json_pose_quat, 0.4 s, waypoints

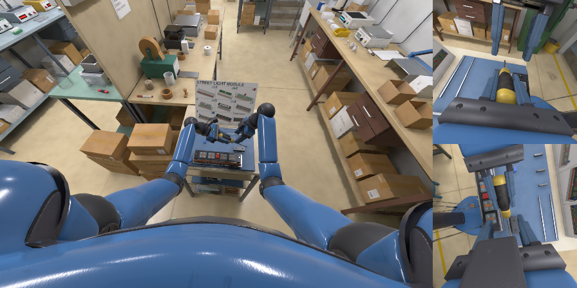R 566 -65 196, 0 44 -90, 100 0 0, 53. L 570 -12 163, 1 -86 -50, -100 -1 -1, 30. Base. Camera 100 7 845, 53 5 -84, 9 -100 0
{"right": {"position": [0.566, -0.065, 0.196], "rotation": [0.158, -0.688, -0.690, -0.159], "gripper": 0.053}, "left": {"position": [0.570, -0.012, 0.163], "rotation": [0.348, 0.613, -0.613, 0.356], "gripper": 0.030}, "base": [0.000, 0.000, 0.000]}

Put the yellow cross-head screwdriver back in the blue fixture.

{"left": {"gripper": 0.001}, "base": [0.052, 0.020, 0.000]}
